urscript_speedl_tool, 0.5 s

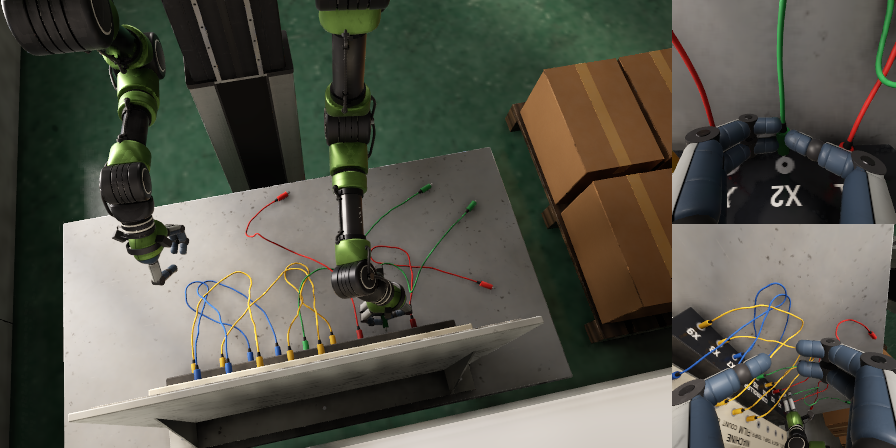R -342 1090 358, 25 97 -4, 15 1 99, 24, tips 0 -21 129, 12 20 131, -12 19 130. L 120 1271 269, 4 98 -18, 100 -3 8, 3, tips 0 9 126, 12 -11 130, -12 -11 131. Base. Camera 2153, 0 93 38, 100 0 0

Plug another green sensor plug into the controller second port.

speedl(in_tool([0.000, 0.001, 0.000, 0.00, 0.00, 0.00]), a=5) # right
rq_move(206) # right
set_thumb([0.000, 0.000, 0.000]) # right
set_index([0.000, 0.000, 0.000]) # right
set_middle([0.000, 0.000, 0.000]) # right
speedl(in_tool([-0.014, 0.003, -0.001, 0.01, 0.01, -0.02]), a=5) # left
rq_move(255) # left
set_thumb([0.000, 0.000, 0.000]) # left
set_index([0.000, 0.000, 0.000]) # left
set_middle([0.000, 0.000, 0.000]) # left
set_base([0.000, 0.000, 0.000])
